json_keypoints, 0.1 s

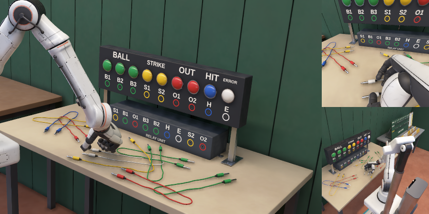R 476 -168 37, -6 54 -84, 100 5 -5, 26, tips 23 34 155, 24 100 156, 9 62 105, -14 57 94, -30 56 85. Base. Camera -576 -1453 755, 71 63 -30, 68 -73 7
{"arm": {"points": [483.9, -232.9, 137.6, 453.4, -168.9, 38.1, 499.1, -166.8, 35.9], "thumb": [23.4, 33.6, 154.6], "index": [23.9, 99.7, 156.3], "middle": [8.7, 61.7, 105.5], "ring": [-13.9, 56.8, 93.8], "little": [-29.9, 55.8, 84.6]}, "base": [0.0, 0.0, 0.000]}

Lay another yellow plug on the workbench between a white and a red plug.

{"arm": {"points": [543.7, -235.9, 136.8, 516.2, -170.9, 37.1, 562.1, -170.4, 35.3], "thumb": [23.5, 33.4, 154.6], "index": [24.0, 99.8, 156.3], "middle": [8.6, 61.7, 105.6], "ring": [-14.0, 56.9, 93.3], "little": [-29.5, 55.9, 84.7]}}
